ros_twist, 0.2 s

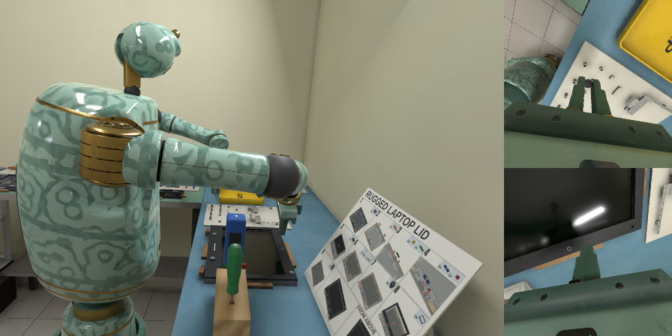R 526 85 73, 5 31 -95, 14 94 31, 0. L 364 491 83, 0 0 -100, 99 17 0, 12. Base. Camera 180 -870 488, 23 95 -21, 97 -22 7

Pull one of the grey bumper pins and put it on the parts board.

right_twist: {linear: {x: 0.000, y: 0.000, z: 0.000}, angular: {x: 0.00, y: 0.00, z: 0.00}}
right_gripper: {position: 0.000}
left_twist: {linear: {x: -0.027, y: 0.039, z: -0.089}, angular: {x: 0.00, y: 0.00, z: 0.00}}
left_gripper: {position: 0.000}
cmd_vel: {linear: {x: 0.000, y: 0.000}, angular: {z: 0.00}}
